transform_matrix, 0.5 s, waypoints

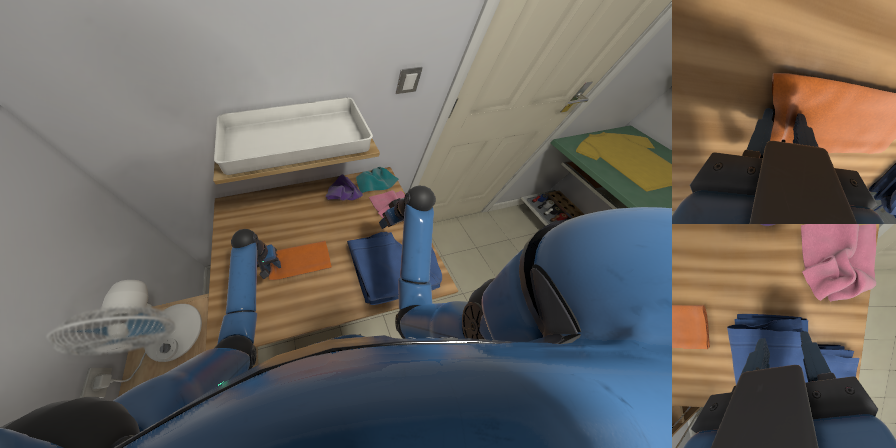R 486 -321 933, 34 5 -94, 17 -99 1, 47. L 497 133 776, 0 -17 -99, 0 -99 17, 32. Base. Camera 98 -18 1609, 53 -14 -84, -26 -97 0
right matrix: 0.926 0.172 0.335 0.486 0.164 -0.985 0.053 -0.321 0.339 0.006 -0.941 0.933; gripper: 0.047
left matrix: 1.000 0.003 -0.001 0.497 0.003 -0.986 -0.167 0.133 -0.002 0.167 -0.986 0.776; gripper: 0.032
base: 0.000 0.000 0.000

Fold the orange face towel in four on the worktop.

left matrix: 1.000 0.004 -0.001 0.497 0.004 -0.985 -0.172 0.126 -0.002 0.172 -0.985 0.774; gripper: 0.019
